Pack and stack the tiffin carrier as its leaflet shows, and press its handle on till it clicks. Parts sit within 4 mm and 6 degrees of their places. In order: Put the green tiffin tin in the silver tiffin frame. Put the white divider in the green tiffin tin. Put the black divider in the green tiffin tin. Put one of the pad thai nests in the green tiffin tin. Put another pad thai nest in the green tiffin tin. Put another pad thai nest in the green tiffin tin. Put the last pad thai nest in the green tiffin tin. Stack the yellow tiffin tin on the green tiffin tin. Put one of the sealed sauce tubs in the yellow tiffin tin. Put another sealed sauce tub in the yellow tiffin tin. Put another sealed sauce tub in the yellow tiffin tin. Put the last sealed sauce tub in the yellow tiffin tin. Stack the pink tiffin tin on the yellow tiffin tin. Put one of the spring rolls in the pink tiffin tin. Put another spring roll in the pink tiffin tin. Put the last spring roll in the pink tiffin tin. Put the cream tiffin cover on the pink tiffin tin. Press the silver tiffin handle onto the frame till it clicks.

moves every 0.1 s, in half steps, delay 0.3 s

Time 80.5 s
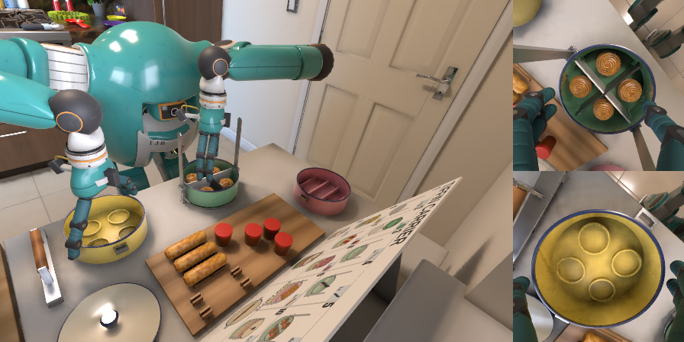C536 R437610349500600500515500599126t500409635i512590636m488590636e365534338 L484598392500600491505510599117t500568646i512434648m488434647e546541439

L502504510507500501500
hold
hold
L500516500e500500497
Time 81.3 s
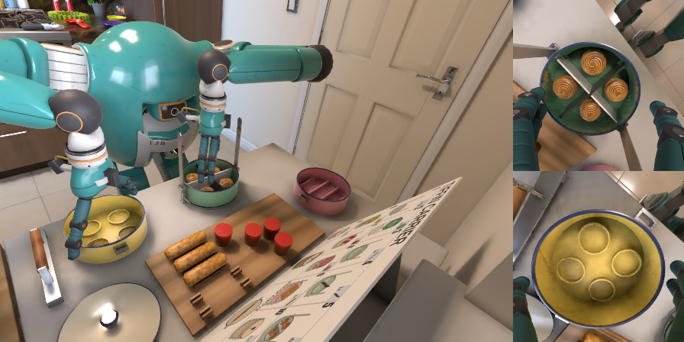C536 R437610349500600500515500599126t500409635i512590636m488590636e365534338 L485601396500600500504500600126t500575645i512426647m488426646e546542438

L500520500
L499514502
L499506504
L500502506
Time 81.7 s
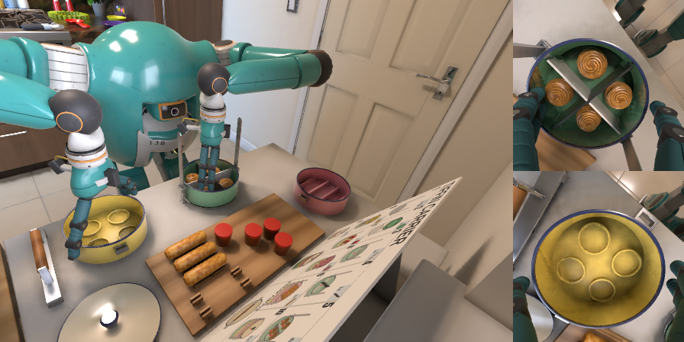C536 R437610349500600500515500599126t500409635i512590636m488590636e365534338 L485607397500600500504500600126t500575645i512426647m488426646e546545438

L500500506
L499500504
hold
hold
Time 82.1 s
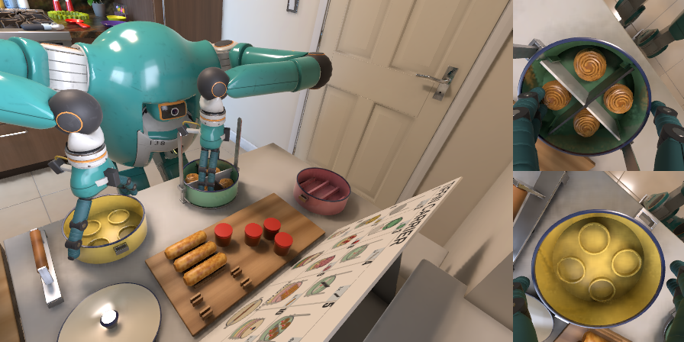C536 R437610349500600500515500599126t500409635i512590636m488590636e365534338 L485609397500600500504500600126t500575645i512426646m488426646e546546438

hold
L500496500
L499490502
L499474502
L499462502
